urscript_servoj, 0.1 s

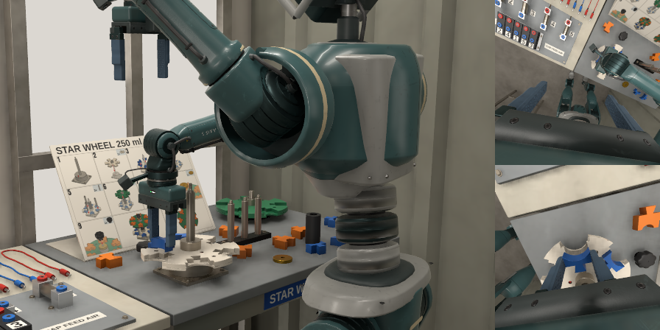R joints 79 14 -97 85 -100 79 -6, 457 -9 101, 0 0 -100, 98 -20 0, 47. L joints 142 27 -114 94 -45 92 -122, 402 109 464, 0 0 -100, 0 -100 0, 110. Torso joints 493. Base. Camera -471 1078 527, 54 -82 -18, -84 -55 1
servoj([1.3776, 0.2442, -1.6942, 1.4807, -1.7432, 1.3832, -0.1018]) # right
rq_move(146) # right
servoj([2.4830, 0.4740, -1.9841, 1.6415, -0.7843, 1.6053, -2.1337]) # left
rq_move(0) # left
set_torso([0.493])
set_base([0.000, 0.000, 0.0000])

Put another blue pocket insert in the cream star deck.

servoj([1.3641, 0.2382, -1.7049, 1.4690, -1.7575, 1.3700, -0.1111]) # right
rq_move(172) # right
